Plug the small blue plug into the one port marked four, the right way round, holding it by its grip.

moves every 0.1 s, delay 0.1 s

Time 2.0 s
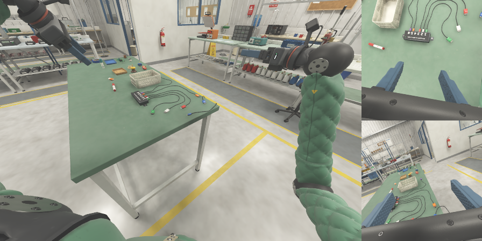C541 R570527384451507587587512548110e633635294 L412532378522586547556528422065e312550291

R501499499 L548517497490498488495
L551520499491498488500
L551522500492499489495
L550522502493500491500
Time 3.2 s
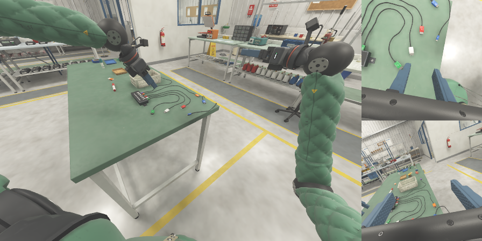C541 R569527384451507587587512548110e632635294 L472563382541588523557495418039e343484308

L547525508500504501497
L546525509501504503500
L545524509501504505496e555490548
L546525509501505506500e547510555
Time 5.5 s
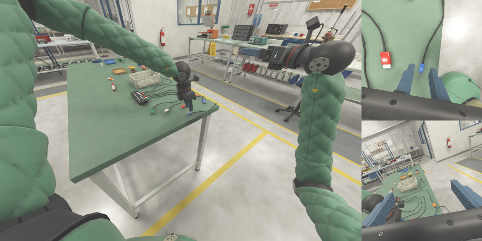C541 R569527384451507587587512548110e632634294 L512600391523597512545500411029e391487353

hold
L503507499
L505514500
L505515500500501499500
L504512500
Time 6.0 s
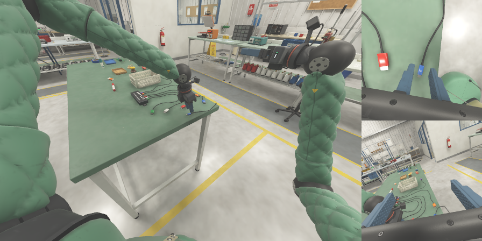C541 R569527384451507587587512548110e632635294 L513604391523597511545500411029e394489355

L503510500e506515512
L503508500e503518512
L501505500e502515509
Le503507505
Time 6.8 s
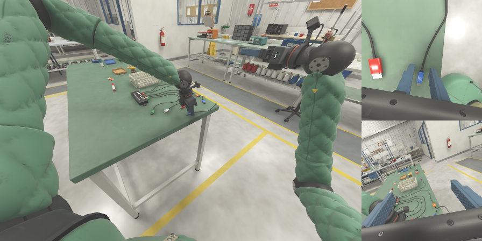C541 R569527384451507587587512548110e632635294 L514609391524596512544500410015e395492357

hold
hold
hold
L498487500e498504501
L496475502500499500500e492500497
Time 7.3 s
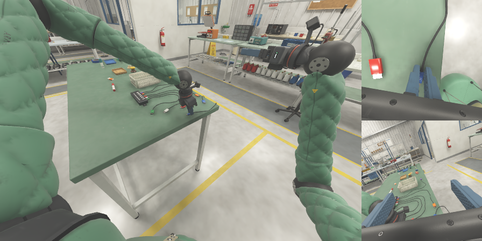C541 R569527384451507587587512548110e632635294 L514607391524596512544500410010e394492357

L493464504e489496493
L490459506e487495491
L484461509500499501500e483496489
L476465513500498501500e479501489
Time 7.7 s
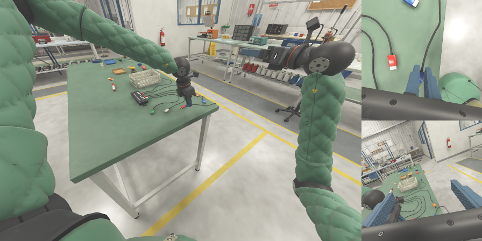C541 R569527384451507587587512548110e632635294 L509592395524596512546500411010e386489351

L468474517499498500500
L461480521499498500500
L457486523500498500500
L456488523501498501500e473514490
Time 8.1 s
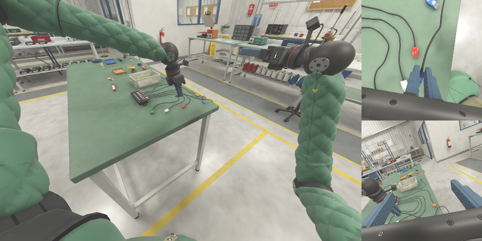C541 R569527384451507587587512548110e632635294 L494583404523596512548499412010e372491344

L456489523500497501500e475516492
L456488523e476515491
L456487523500498500500e479513491
L457488522500498501500e482513492
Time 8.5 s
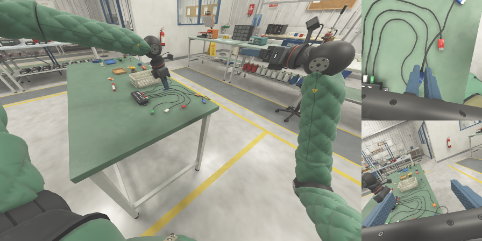C541 R569527384451507587587512548110e632635294 L475578414523597513551499414010e360497338

L456487524501497501500
L457488523
L457488523500498500500
L456488523500498500500e489511496
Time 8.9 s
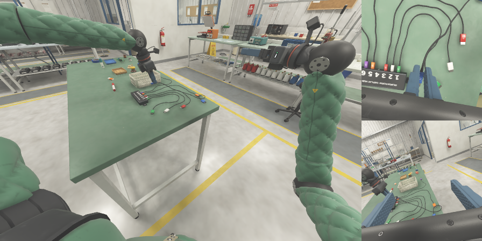C541 R569527384451507587587512548110e632635294 L456574425522596514554499416010e351501333

L456488523500497501500e491512498
L456487523e493510499
L460488521500498501500e496508500
L465489518
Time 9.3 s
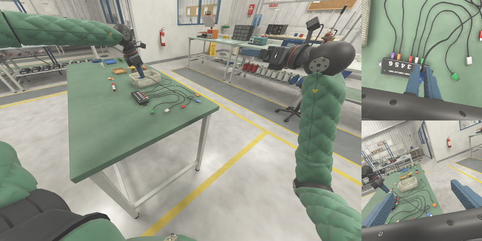C541 R569527384451507587587512548110e632635294 L438569436522597514556499417010e346506330

L473492514501498500500
L481493510
L491495504
L497497500500500501500
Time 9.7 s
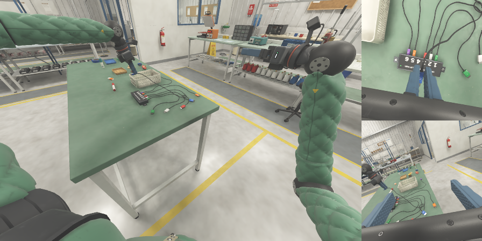C541 R570527384451507587587512548110e633635294 L429567441522597515558500418010e344507328

hold
L501498499
L501498499
L503504500
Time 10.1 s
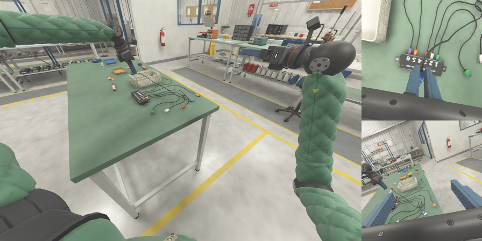C541 R569527384451507587587512548110e632635294 L429567441521597515558500418010e344506328

L507514502
L511525506
L513535508e514509521
L515540509e515512523
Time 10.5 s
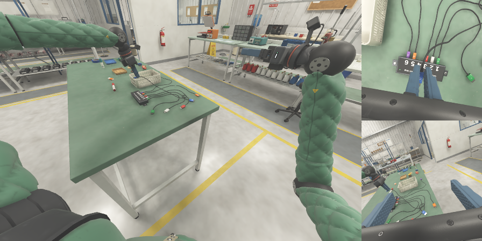C541 R570527384451507587587512548110e632635294 L433578444521597514558500418010e347508333

L516543510
L517542510
L517540509501500499500e524503524
L514537508e525500523
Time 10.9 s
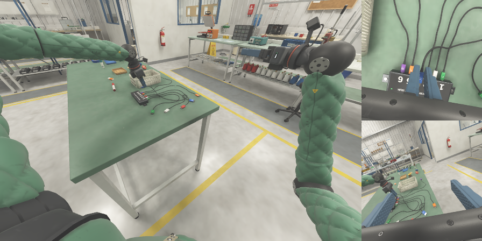C541 R569527384451507587587512548110e632635294 L440597448521597514558499418010e354511341

L511528506
L506519502
L500510498
L496503495
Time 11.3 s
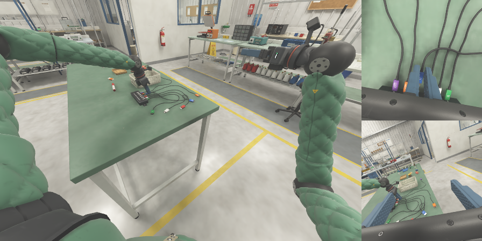C541 R569527383451507587587512548110e632635293 L442607450522597515558500418010e358511344

L493499494
L494498495
L498498497
hold
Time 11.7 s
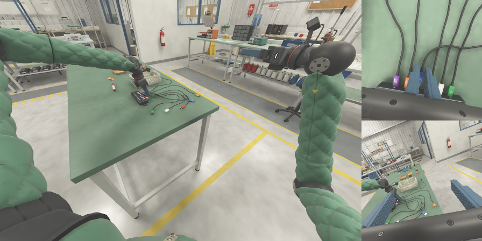C541 R569527384451507587587512548110e632635294 L440607448522596515558500418010e356512343

hold
hold
hold
L500497498
hold
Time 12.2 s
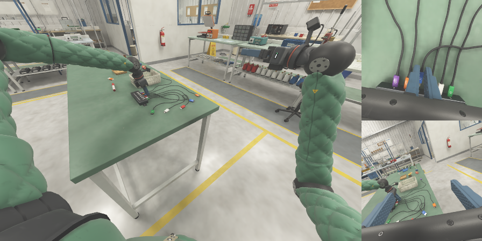C541 R569527384451507587587512548110e632635294 L440607448522596515558500418010e356512343

L501497498
hold
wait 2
L498499498500499501500
L496499496
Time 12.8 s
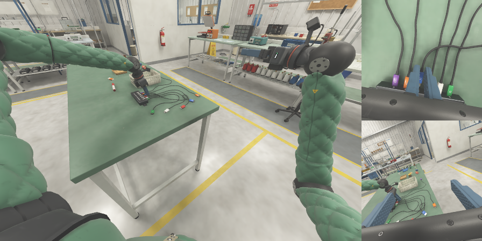C541 R569527384451507587587512548110e632635293 L440607448521597515558500418010e356511343

L496498496
L496498496
L497498496
L497498496
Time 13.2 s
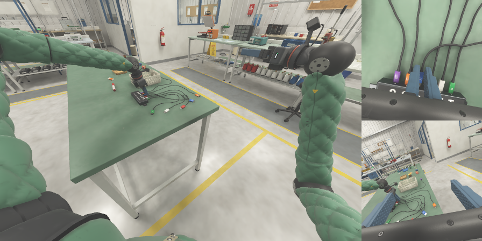C541 R569527384451507587587512548110e632635293 L438607447521597515558500419010e355511342

hold
L498499497499500501500
hold
R501498498
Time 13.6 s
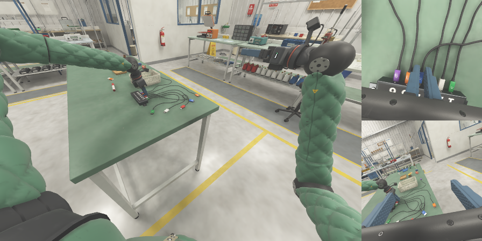C541 R569527384451507587587512548110e632635293 L438607447521597515558500419010e354511341

hold
L497499496
L495499494
L493499493499500501500
L492499493498500502500
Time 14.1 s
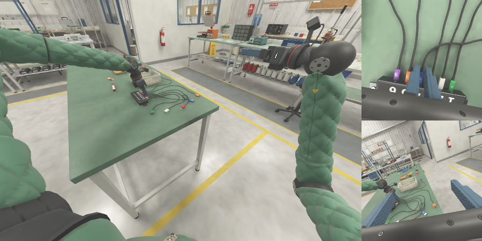C541 R569527383451507587587512548110e632635293 L437607446521596515558500419010e353512340

R500498498
hold
L499499498
L502499500
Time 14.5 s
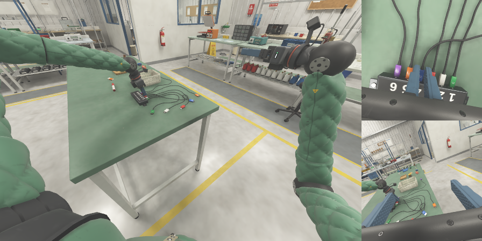C541 R569527383451507587587512548110e632635294 L436607445520597514558500419010e353511340

R501499499 L503499501
L504499502
hold
hold
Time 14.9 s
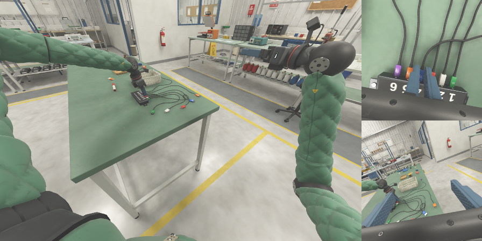C541 R570527384451507587587512548110e633635294 L436607446519597513558499419010e355511342

hold
hold
L503498500
L499498498
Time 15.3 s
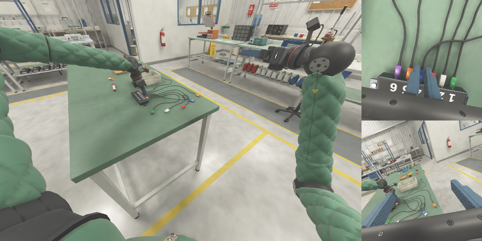C541 R570527384451507587587512548110e633635294 L436608446519597513558499419010e355511342

L498498497
L496498496
hold
R500498498 L497499496
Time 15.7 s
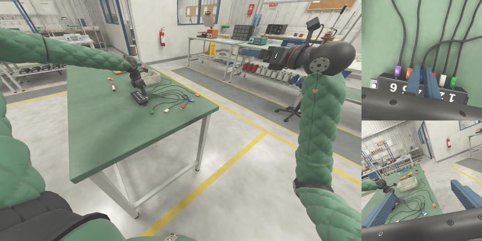C541 R569527384451507587587512548110e632635293 L435607445520597514558500418010e353511340

R499498498 L496499496
hold
hold
L498499497
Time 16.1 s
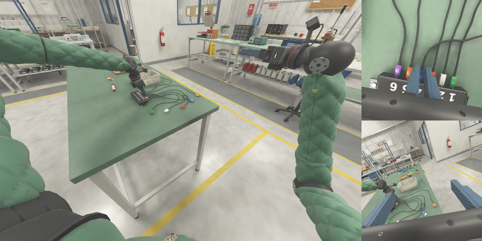C541 R569527383451507587587512548110e632635294 L435607445521597515558500419010e352512340

L499499498
L501499499
L501499500
hold
hold
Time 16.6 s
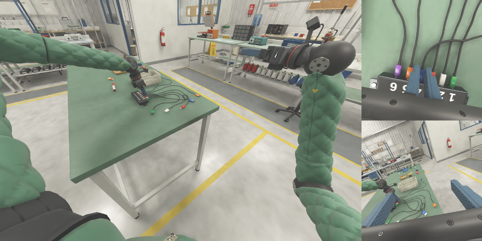C541 R569527384451507587587512548110e632635294 L436607446520597514558500419010e354511341

R501499499 L500498499500500500510
hold
L500494499
L498486497e502501502
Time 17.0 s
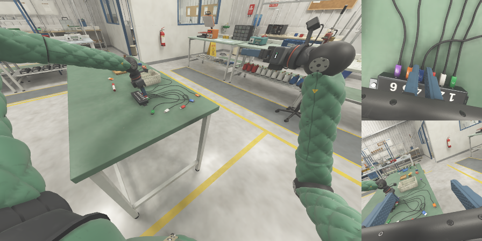C541 R569527384451507587587512548110e632635294 L436607445520597513558499419015e354511341

L497475496501500501509e499498498
L495462495
R501496494 L495446494501500500531
L494436493
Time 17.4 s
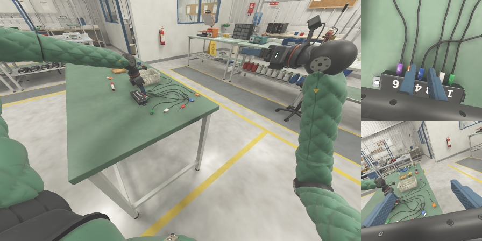C542 R569527382451507587587512548110e633634292 L434596443520597514558500419044e350508335

R502500498 L495456494500500501516
L497470499e505495502
R501502505 L499479501
R500499500
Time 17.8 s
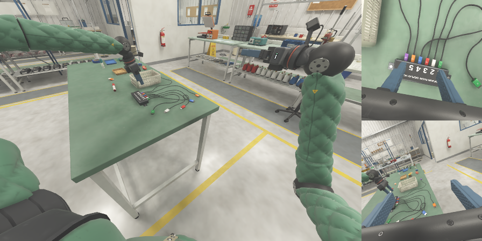C541 R570527384451507587587512548110e632635294 L433581444520597514558500419060e349505333

hold
R501497496 L500496497
hold
hold
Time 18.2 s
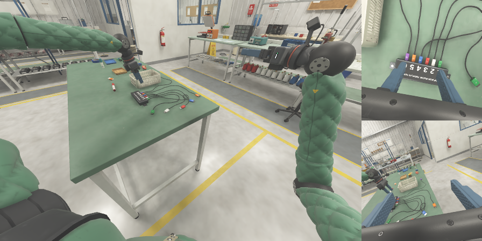C541 R569527384451507587587512548110e633635294 L433580443520597514558500419060e349504333

hold
L502499500
L502499499
hold
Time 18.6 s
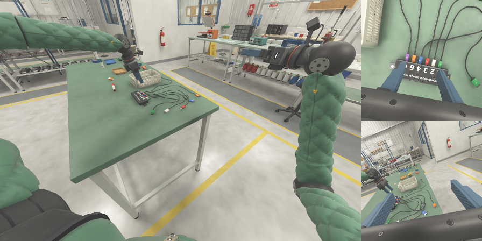C541 R570527384451507587587512548110e633635293 L433581443520597514558500419060e350504333

hold
hold
L501498499
hold
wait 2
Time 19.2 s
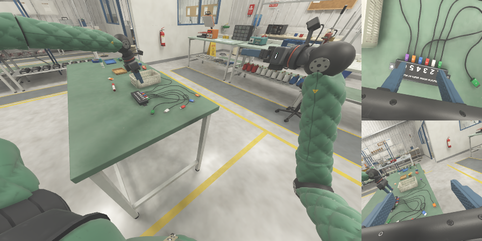C541 R570527384451507587587512548110e633635293 L433581443520597514558500419060e350504333

hold
hold
hold
hold
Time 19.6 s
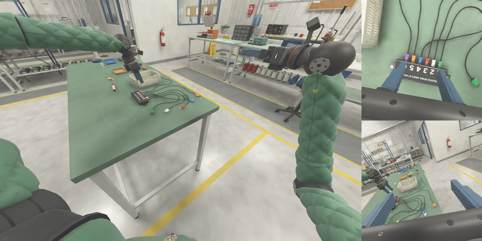C541 R570527384451507587587512548110e633635293 L433581443520597514558500419060e350504333

hold
hold
hold
hold
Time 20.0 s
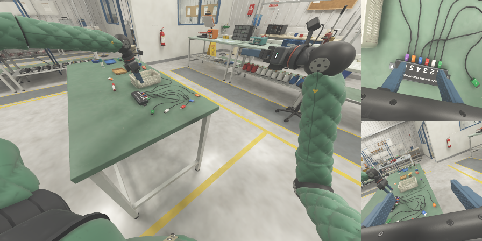C541 R570527384451507587587512548110e633635293 L433581443520597514558500419060e350504333

done
